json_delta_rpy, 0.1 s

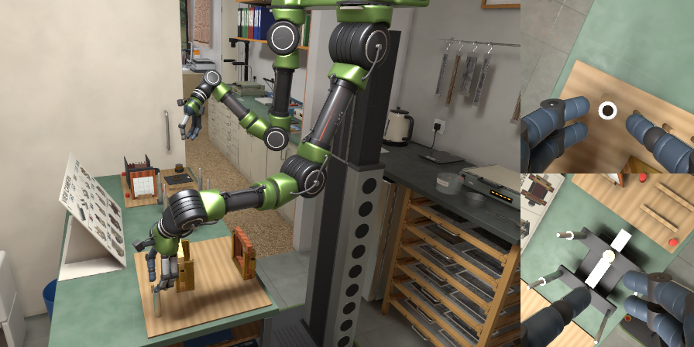R 431 -331 1184, 25 0 -97, -74 -64 -19, 26, tips 0 -22 145, 12 21 146, -12 21 147. L 647 268 988, 22 8 -97, 34 -94 0, 29, tips 0 24 145, 12 -23 147, -12 -23 147. Base. Camera 723 1062 1605, -37 -85 -38, -92 39 4

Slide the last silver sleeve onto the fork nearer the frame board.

{}
